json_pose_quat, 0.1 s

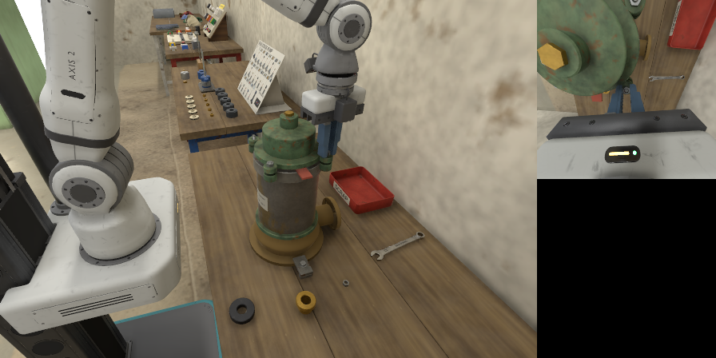R 505 -53 293, -1 1 -100, 98 21 0, 12. Base. Camera 260 -515 582, 21 79 -58, 96 -26 -2
{"arm": {"position": [0.505, -0.053, 0.293], "rotation": [0.004, -0.629, -0.777, 0.000], "gripper": 0.012}, "base": [0.000, 0.000, 0.000]}

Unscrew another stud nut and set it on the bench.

{"arm": {"position": [0.505, -0.052, 0.294], "rotation": [0.002, -0.407, -0.913, -0.003], "gripper": 0.000}}
